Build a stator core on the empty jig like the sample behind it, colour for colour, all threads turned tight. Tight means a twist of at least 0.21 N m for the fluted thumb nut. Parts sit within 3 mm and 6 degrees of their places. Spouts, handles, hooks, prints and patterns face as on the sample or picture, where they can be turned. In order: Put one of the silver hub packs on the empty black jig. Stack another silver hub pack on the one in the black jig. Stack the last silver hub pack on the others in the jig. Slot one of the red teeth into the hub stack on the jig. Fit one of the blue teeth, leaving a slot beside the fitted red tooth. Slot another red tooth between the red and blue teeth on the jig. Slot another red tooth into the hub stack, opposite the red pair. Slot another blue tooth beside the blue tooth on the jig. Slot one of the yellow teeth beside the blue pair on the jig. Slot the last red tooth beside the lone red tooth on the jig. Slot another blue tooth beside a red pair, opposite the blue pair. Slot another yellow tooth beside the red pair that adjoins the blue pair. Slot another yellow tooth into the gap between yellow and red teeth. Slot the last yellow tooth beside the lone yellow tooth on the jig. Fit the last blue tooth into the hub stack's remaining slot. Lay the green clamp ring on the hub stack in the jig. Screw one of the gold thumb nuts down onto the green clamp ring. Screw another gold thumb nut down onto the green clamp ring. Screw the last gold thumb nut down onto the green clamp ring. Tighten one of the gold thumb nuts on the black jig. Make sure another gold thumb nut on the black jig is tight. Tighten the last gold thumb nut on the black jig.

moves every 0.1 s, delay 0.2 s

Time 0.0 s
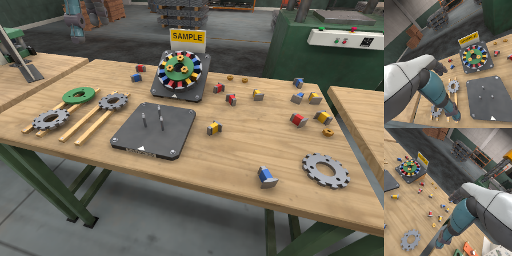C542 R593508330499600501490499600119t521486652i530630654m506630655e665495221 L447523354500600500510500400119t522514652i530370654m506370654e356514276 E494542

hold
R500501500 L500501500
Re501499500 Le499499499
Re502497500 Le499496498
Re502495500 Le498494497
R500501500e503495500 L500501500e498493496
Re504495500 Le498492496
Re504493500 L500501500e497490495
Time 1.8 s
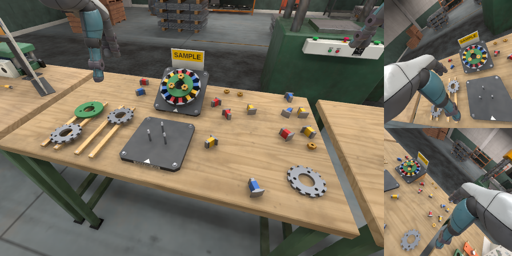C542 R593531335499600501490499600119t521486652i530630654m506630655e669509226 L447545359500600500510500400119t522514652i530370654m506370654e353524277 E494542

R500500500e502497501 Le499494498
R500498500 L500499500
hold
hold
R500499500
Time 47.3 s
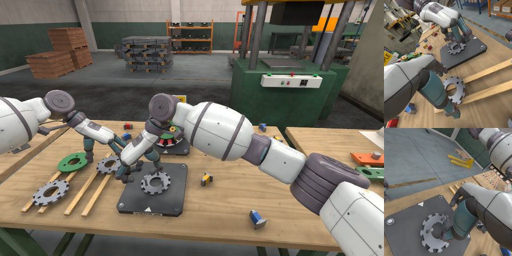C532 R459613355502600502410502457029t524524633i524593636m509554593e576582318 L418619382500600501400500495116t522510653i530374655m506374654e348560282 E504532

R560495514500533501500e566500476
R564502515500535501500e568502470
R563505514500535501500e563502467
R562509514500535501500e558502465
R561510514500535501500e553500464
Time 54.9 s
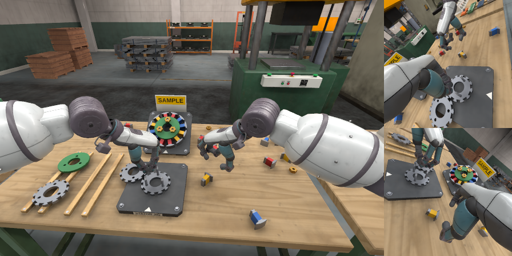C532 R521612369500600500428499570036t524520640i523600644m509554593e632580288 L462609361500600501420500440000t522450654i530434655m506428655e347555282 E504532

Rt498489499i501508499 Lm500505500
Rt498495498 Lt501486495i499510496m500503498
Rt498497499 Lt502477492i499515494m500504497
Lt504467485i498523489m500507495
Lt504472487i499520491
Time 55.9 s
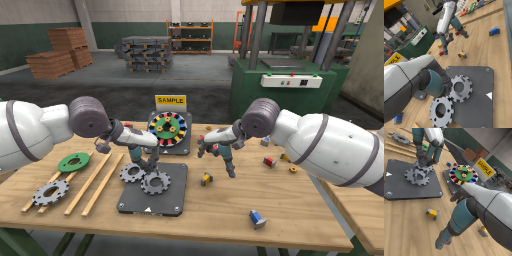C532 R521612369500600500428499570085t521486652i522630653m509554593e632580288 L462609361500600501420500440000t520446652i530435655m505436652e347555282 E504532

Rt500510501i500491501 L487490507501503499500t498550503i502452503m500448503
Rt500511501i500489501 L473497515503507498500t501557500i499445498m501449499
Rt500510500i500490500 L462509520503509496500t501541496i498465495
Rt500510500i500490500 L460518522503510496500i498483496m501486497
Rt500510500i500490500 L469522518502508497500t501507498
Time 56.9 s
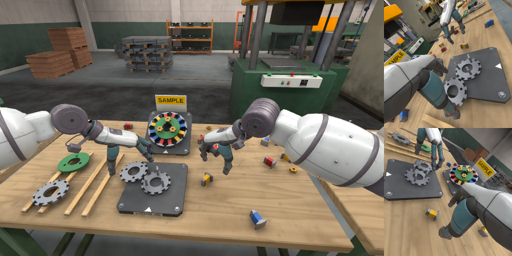C532 R521612369500600500428500570046t521512654i522602655m509554593e632580288 L445615371506600505412507454118t521511652i531373654m506374655e343557274 E504532

Rt500509500i501489500
Rt500509500i501493500
Rt500510500i501495500
Rt500502499i500496499
Rt501513497i502484497m500500497
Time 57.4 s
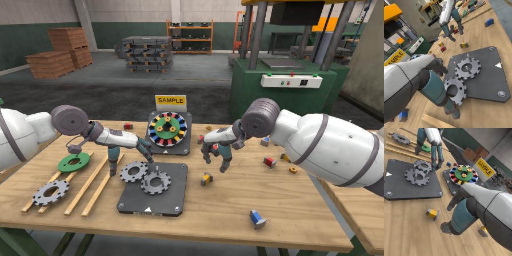C532 R521612369500600500428500570024t521526654i523586655m509554593e632580288 L445616371506600505412507453116t521510653i530374655m506374655e343557274 E504532

Rt500502500i500498500m499500500
Rt500503500i500499500m500500501
Rt500512497i501491497m500500498
Rt499500500i499503501m500500501 L500503500500501499500
Rt500497501m500500501 L500508500
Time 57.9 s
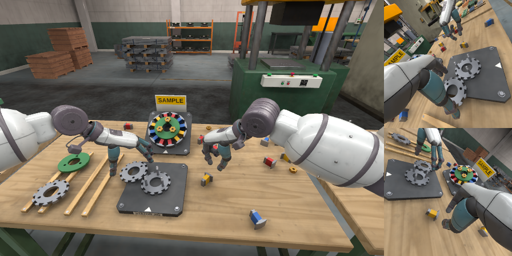C532 R521612369500600500428499570011t522534653i524579654m508554592e632580288 L445616371506600505412507453116t521510653i530374655m506374655e343557274 E504532

L500513501
Rt500497501 L500514501501500499500
L500513500
Ri500501500 L499511500
L499508500
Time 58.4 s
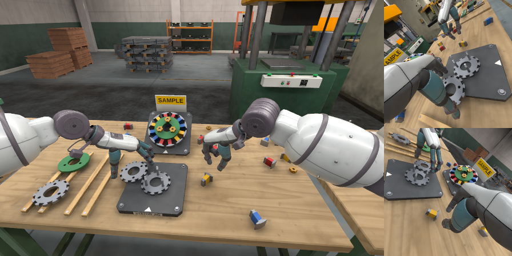C532 R521612369500600500428499570012t521535653i523581655m508555593e632580288 L445620371507600505412509454116t521510653i530374655m506374655e343559274 E504532

L500504500
hold
hold
hold
Lt500497500i500504500m500503500
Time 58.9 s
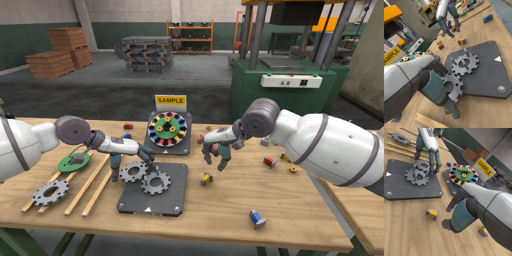C532 R521612369500600500428499570013t521534653i523582655m508555593e632580288 L445623371507600506412509454116t521510653i530374655m506374655e343560274 E504532

Lt500495500i500505500m500505500
Li500505500m500505500
Li500505500m500505500
Li500505500m500505500
Li500504500m500505500
Lt500506499i500499500m500505500
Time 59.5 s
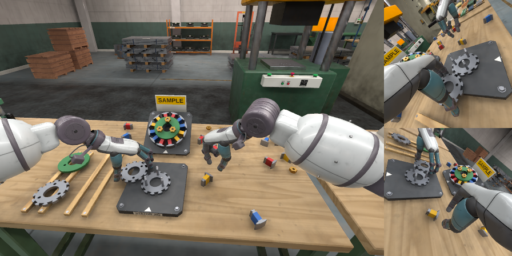C532 R521612369500600500428499570013t521534653i523582655m508555593e632580288 L445623371507600506412509454103t521504655i530382655m506380654e343560274 E504532

Lm500505500
Lt500491501i500505501m500502500
Lt501473502i500516501m500506500
Lt501461500i500525500m500511499
Lt502461499i500525500m500514499
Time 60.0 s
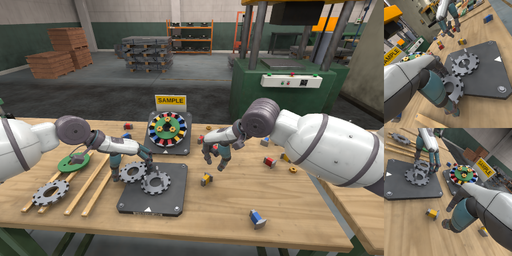C532 R521612369499600500428499570013t521534653i523582655m508555593e632580288 L445623371507600506412509454099t521504654i530385655m506385654e343560274 E504532

Li499526500
hold
hold
hold
hold
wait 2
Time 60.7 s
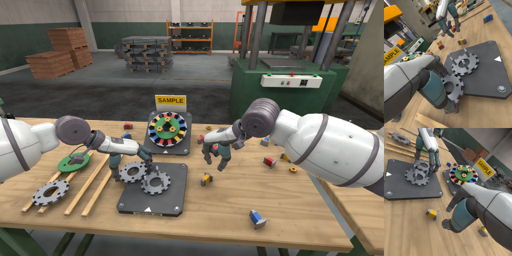C532 R521612369500600500428499570013t521534653i523582655m508555593e632580288 L445623371507600506412509454095t522501654i529386655m506386654e343560274 E504532

hold
L500495500499500500500
L500490500499500501500t500462498
L500481501498500501500
L501475501498500501500
L502469500497499502500e502488506
L505470498497497502500e502487506
L511477495498491501500e500489502
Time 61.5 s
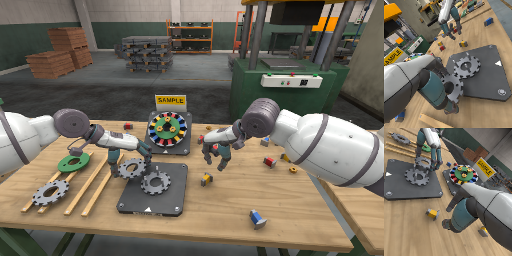C532 R521612369500600500428500570013t521534653i523582655m508555593e632580288 L445617371506600503412507454094t521500654i529386655m506385654e343559275 E504532

L517489491499485501500
L521495489500481500500
L522498488500481500500
L522500488500481500500
L522500488500480500500
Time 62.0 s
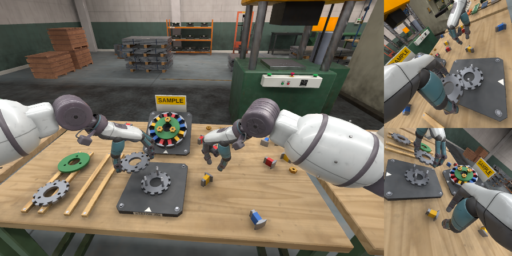C532 R521612369500600500428500570013t521534653i523582655m508555593e632580288 L451609368504600501422504438094t521500654i529386655m506385654e343555276 E504532

L522500488500480500500
L521499488500480500500
L521499489500482500500e509501515
L519499490500484500500
L514499493500488500500
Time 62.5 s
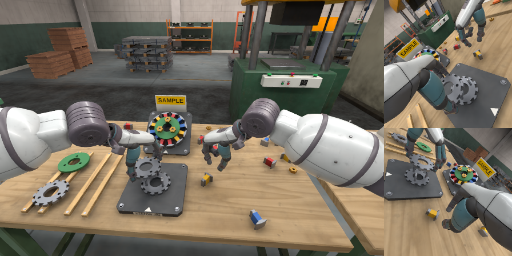C532 R521612369500600500428500570013t521534653i523582655m508555593e632580288 L462609362503600502448504415094t521500654i529386655m506385654e346556280 E504532

L509499495500492500500
L503499497500496500500
hold
hold
hold
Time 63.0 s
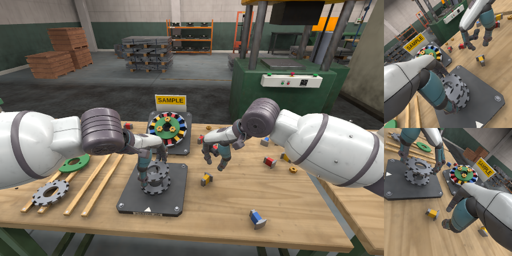C532 R521612369500600500428500570013t521534653i523582655m508555593e632580288 L468609359504600503465504406094t521500654i529386655m506385654e350557286 E504532

hold
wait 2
L501501500501499500500
L502504500
L502505499500499500500
L501505500
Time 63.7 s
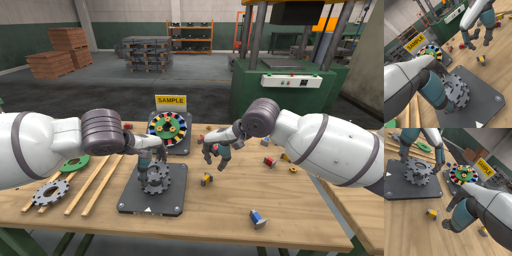C532 R521612369500600500428500570013t521534653i523582655m508555593e632580288 L468610359503600504466505406094t521500654i529386655m506385654e350557286 E504532

L500504500
L500504500
Lt503462499
hold
hold
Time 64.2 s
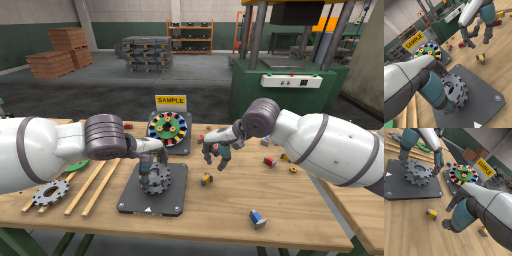C532 R521612369500600500428500570013t521534653i523582655m508555593e632580288 L468613359503600504467505406094t520501654i529386655m506386654e351559286 E504532

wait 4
L500501499
L500504499
L500507500
L501508500
L501509500
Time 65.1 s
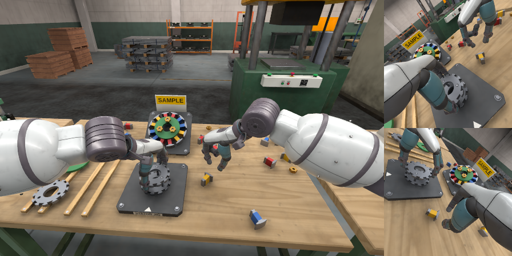C532 R521612369500600500428500570013t521534653i523582655m508555593e632580288 L468614359503600504467505406094t521501654i529386655m506386654e351559286 E504532

L501508500
L500508500
L500508500
L501508500
L501506500
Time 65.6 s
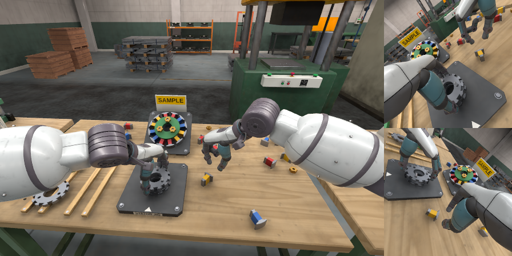C532 R521612369500600500428500570013t521534653i523582655m508555593e632580288 L468619359503600504467505406094t521501654i529386655m506386654e351562286 E504532

hold
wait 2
L501500500t501471500i500519500m500510499
Lt500490501i500506500m500503500
Lt500501500i500499500m500499500
L500499500
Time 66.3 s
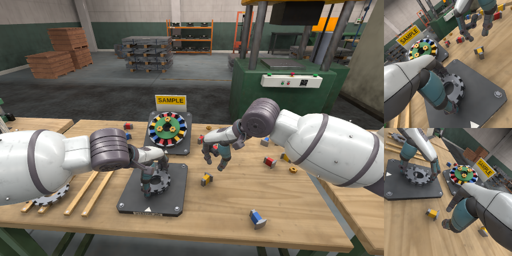C532 R521612369500600500428500570013t521534653i523582655m508555593e632580288 L468621359503600504467505406095t521501654i529386655m506386654e351563286 E504532

Li500499500m500499500
Lt500500501i500499500m500499500
Lt500502500i500497500m500497500
Lt501506499i500492500m500492500
Lt501508498i500492500m500490500
Lt501505499m500493500
Lt500501500i500498500
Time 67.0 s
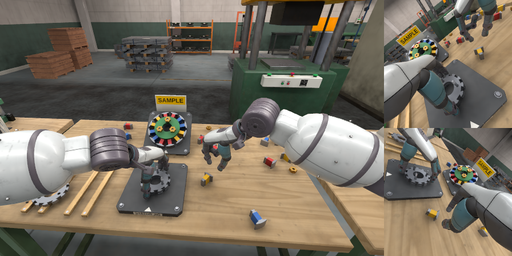C532 R521612369500600500428499570013t521534653i523582655m508555593e632580288 L468621359503600504467505406106t521506653i529380655m506381654e351563286 E504532

hold
hold
hold
L500499500
L500492500e500494501
L500483500e500489502
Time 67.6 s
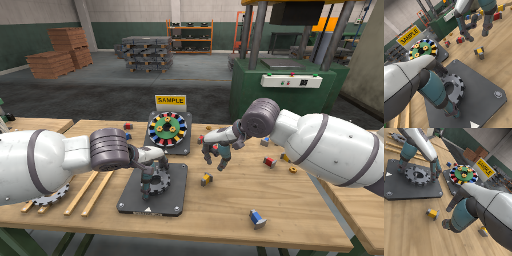C532 R521612369500600500428499570013t521534653i523582655m508555593e632580288 L468621359503600504467505406116t521510653i529374655m505374654e351563286 E504532

L499471500e499486501
L495466499500502500500e495485496
L478470498500509500500e482482478
L458482495499517501500
L443493494499522501500
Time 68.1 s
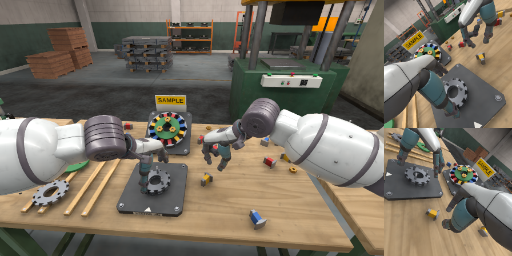C532 R521612369499600500428499570013t521534653i523582655m508555593e632580288 L468611359503600504466505406116t521510653i529374655m505374654e350558286 E504532

L438500493500524500500
L438506493500525500500
L439508494499524500500
L440508495499524500500
L440509495499524500500
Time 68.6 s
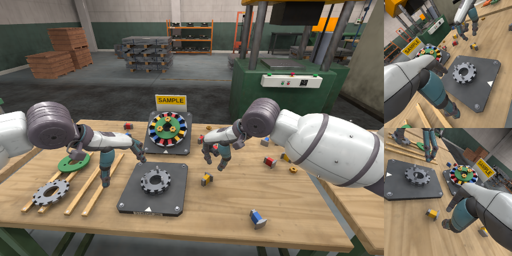C532 R521612369499600500428499570013t521534653i523582655m508555593e633580288 L442607356502600503434504425116t521510653i529374655m506374654e336552262 E504532

L439509494499524501500e493493479
L438509494499525501500
L438508494500525501500
L438510493500525501500
L440510494500524502500
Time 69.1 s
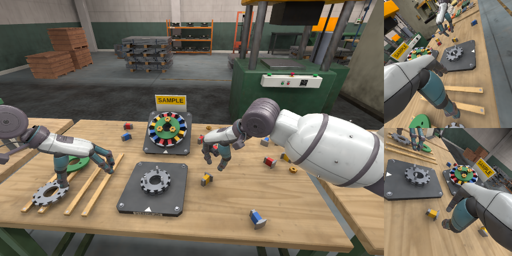C532 R521612369499600500428499570013t521534653i523582655m508555593e632580288 L412611353502600501409503459116t521510653i529374655m506374654e330549247 E504532

L444511494499523502500
L458513495499517502500
L476515497499510501500
L490511499
L497505500
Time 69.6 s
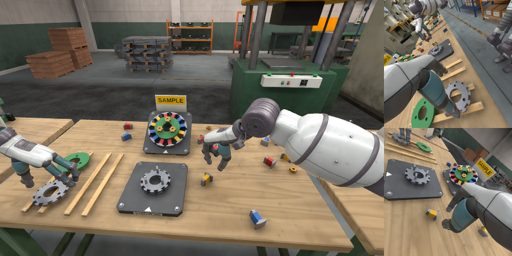C532 R521612369500600500428499570013t521534653i523582655m508555593e633580288 L384616350502600502400502497116t521510653i529374655m506374654e330550245 E504532

hold
hold
hold
hold
hold
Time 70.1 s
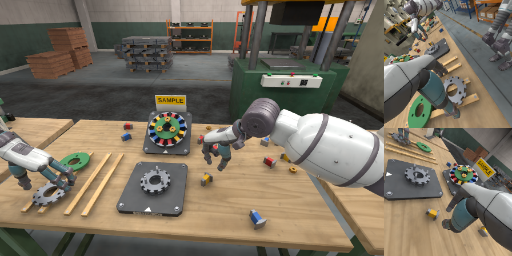C532 R521612369500600500428499570013t521534653i523582655m508555593e632580288 L381619349501600501400501500116t521510653i529374655m506374654e330551246 E504532

L500505499500501501500
L500510498
L500515499
L499516500499500500500
L499511500
L500505500
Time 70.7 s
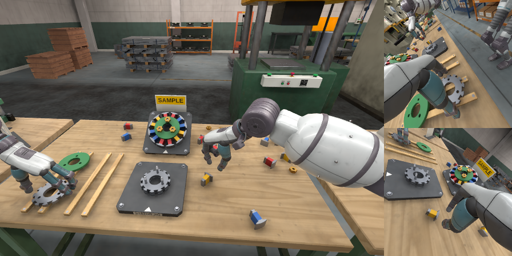C532 R521612369499600500428499570013t521534653i523582655m508555593e632580288 L381623349500600501400500501116t521510653i529374655m506374654e330551247 E504532

hold
hold
Lt500496501m500502500
Lt500493501i501503500m500505500
Lm500505500
Lt500496500i500503500m500505500
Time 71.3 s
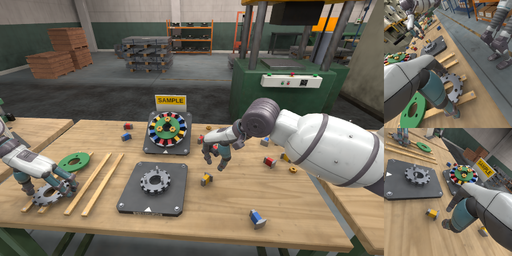C532 R521612369499600500428499570013t521534653i523582655m508555593e632580288 L381625349500600500400500501115t521509653i529374655m506374654e330552247 E504532

Lt500497499i500503499m500505500
Lt500497500i500504500m500505500
Lt500501500i500504500m500501500
Lt500502500i500505500m500499500
Lm500499500
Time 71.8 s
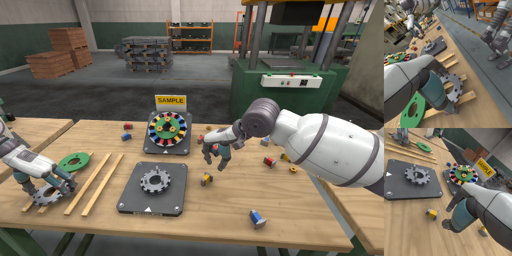C532 R521612369500600500428499570013t521534653i523582655m508555593e632580288 L381625349500600500400500501101t521502653i530380655m506381654e330552247 E504532

Lt500492501i500503501m500503500
Lt501477502i500511502m500509500
Lt501463500i499521501m500513500
Lt502460498i499525500m500513499
Li500525500
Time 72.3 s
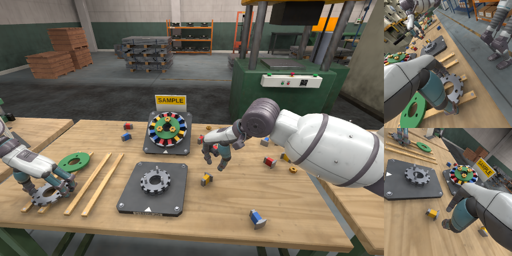C532 R521612369500600500428499570013t521534653i523582655m508555593e632580288 L381625349500600500400500501097t521501654i530384655m506383654e330552247 E504532

Li500525500m501513499
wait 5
L501499500
L501494500
L501486500
L503473500
L508463500500501500500
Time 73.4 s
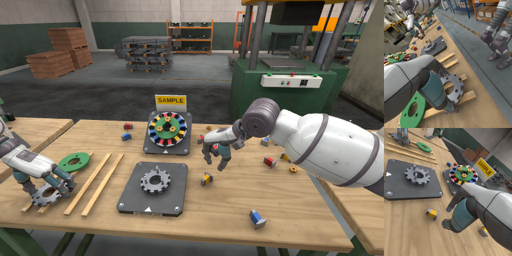C532 R521612369500600500428500570013t521534653i523582655m508555593e632580288 L381625349500600500400500501094t521500654i530385655m506385654e331552247 E504532

L523462502500503500500e502493509
L540470505500504500500
L554484506500506500500
L559494507500507500500
L561499507500507500500
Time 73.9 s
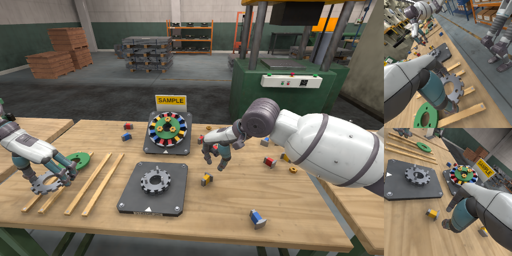C532 R521612369500600500428500570013t521534653i523582655m508555593e633580288 L389610350500600500400500504094t522500654i530385655m506385654e331550250 E504532

L562499506500506500500e515504536
L562499506500507500500e517504537
L562498506500507499500e519505538
L562500506500507499500e521507538
L562500506500507500500e524506540
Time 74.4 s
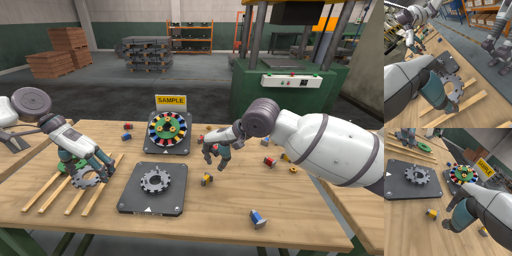C532 R521612369500600500428500570013t521534653i523582655m508555593e632580288 L420609353499600500401499516094t522499654i530385655m506385654e338552267 E504532

L562499507500507500500e527505541
L560499506500506499500e529504540
L554499505500505499500
L545499504500505499500
L533499503501504499500
